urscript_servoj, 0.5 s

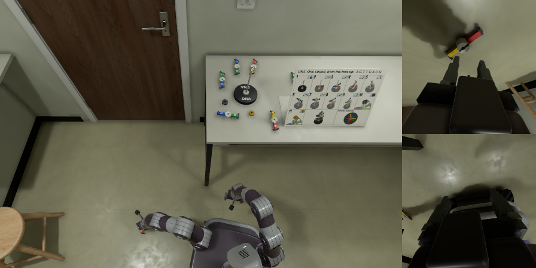R joints -37 26 13 111 0 29 37, 348 29 282, 0 0 -100, 0 -100 0, 94. L joints 84 34 75 53 1 -6 139, 105 617 77, 4 39 -92, -70 66 25, 45. Torso joints 60. Base. Camera -94 164 1909, 47 9 -88, 21 -98 1
servoj([-0.6450, 0.4581, 0.2344, 1.9381, 0.0008, 0.5118, 0.6442]) # right
rq_move(0) # right
servoj([1.4651, 0.5892, 1.3119, 0.9305, 0.0229, -0.0962, 2.4282]) # left
rq_move(134) # left
set_torso([0.060])
set_base([0.000, 0.000, 0.0000])

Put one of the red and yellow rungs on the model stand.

servoj([1.4948, 0.7805, 1.0344, 0.8825, 0.0101, 0.3570, 1.8304]) # left
